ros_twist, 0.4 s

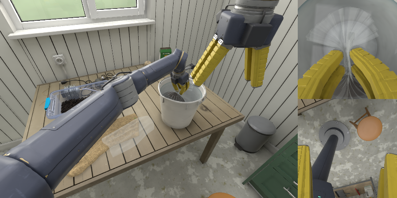R 429 -123 554, 0 0 -100, 13 -99 0, 110. L 817 -70 234, 24 -21 -95, -68 -73 -1, 8. Camera 104 14 754, 75 12 -65, 16 -99 0

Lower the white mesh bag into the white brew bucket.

right_twist: {linear: {x: 0.000, y: 0.000, z: 0.000}, angular: {x: 0.00, y: 0.00, z: 0.00}}
right_gripper: {position: 0.110}
left_twist: {linear: {x: 0.000, y: -0.001, z: 0.004}, angular: {x: 0.01, y: 0.00, z: 0.00}}
left_gripper: {position: 0.070}
